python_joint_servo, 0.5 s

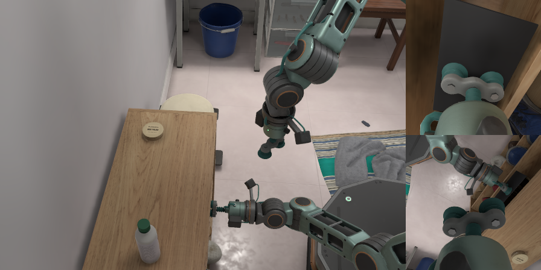R joints 130 -11 51 94 39 -36 53, 480 62 709, -1 1 -100, 57 82 0, 40. L joints 17 -2 128 55 -57 -3 -64, 625 94 437, 99 14 1, 1 0 -100, 0. Torso joints 400. Camera 513 673 1419, 14 -65 -75, -98 -21 0
right.servo_j([2.269, -0.199, 0.893, 1.642, 0.687, -0.625, 0.930])
right.gripper.move(0.040)
left.servo_j([0.299, -0.027, 2.235, 0.967, -0.998, -0.049, -1.122])
left.gripper.move(0.000)
torso.move(0.400)

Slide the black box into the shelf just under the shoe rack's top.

right.servo_j([2.269, -0.198, 0.893, 1.644, 0.687, -0.624, 0.931])
left.servo_j([0.303, -0.042, 2.239, 0.922, -1.005, -0.081, -1.100])
